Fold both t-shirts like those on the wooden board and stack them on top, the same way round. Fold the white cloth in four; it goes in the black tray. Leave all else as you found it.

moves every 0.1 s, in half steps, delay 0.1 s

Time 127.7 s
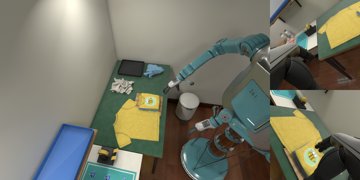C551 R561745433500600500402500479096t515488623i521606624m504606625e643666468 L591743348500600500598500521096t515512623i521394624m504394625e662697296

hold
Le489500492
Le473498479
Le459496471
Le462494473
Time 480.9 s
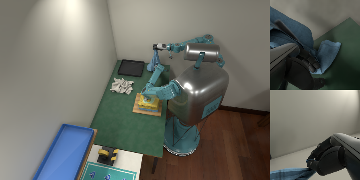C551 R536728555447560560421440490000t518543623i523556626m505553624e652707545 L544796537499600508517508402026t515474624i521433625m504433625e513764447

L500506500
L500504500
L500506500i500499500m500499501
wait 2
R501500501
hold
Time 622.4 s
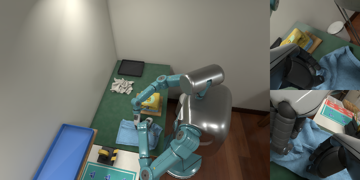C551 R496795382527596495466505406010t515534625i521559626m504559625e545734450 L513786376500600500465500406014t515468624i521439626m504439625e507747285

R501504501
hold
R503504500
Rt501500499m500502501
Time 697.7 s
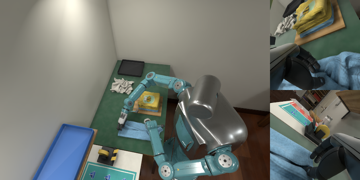C551 R456793378484594470455466418022t515529624i521565625m504565625e523733459 L512790375505599487533486407022t515472624i521435625m504434625e534741289

R499472501510500496500 L497470497506498503500e490480484
R499468501513500493500 L497466497506496503500e483470480
R499466504514500491500 L497466497509496503500e487476482
R500468506513500493500 L497468497509496503500
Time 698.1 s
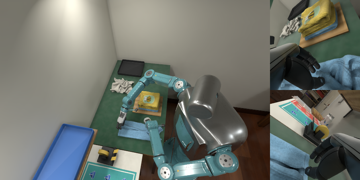C551 R456787379487596477454474415022t515529624i521565625m504565625e521727460 L512783375503600491535490407022t515472624i521435625m504434625e533737286

R501468507510500496500 L493472496506496503500
R503472508507498496500 L490476493503496500500
R503474508507496496500 L487478490503496500500
R504476507 L484480485503494500500
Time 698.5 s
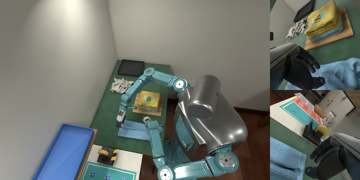C551 R457781381491598484454481413022t515529624i521565625m504565625e519723461 L510778374502600495538495407022t515472624i521435625m504434625e532735283

R506474508506498497500 L480480480501494501500
R507476510506498497500 L477480478503496503500
R507478510506498497500 L474482478503496503500
R507478513506498497500 L473486473503496500500
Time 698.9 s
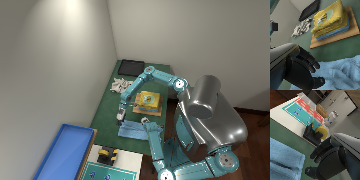C551 R458776383493599488455486412022t515529624i521565625m504565625e519720462 L506773370501600497541497409022t515472624i521434625m504434625e531733280

R507480513506498497500 L469486469503496500500
R510482513506498497500 L466488466503494500500
R509484511504498496500 L467492468501496501500
R509488511504498496500 L467494470501496501500
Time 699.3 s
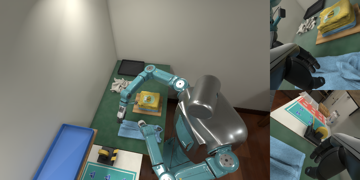C551 R460772386495600491456490411022t515529624i521565625m504565625e520718463 L499771363501600499544499410022t515472624i521434625m504434625e532732275

R507492510503498497500 L474498478501496501500
R507494507503498500500 L482500482
L490500490
hold
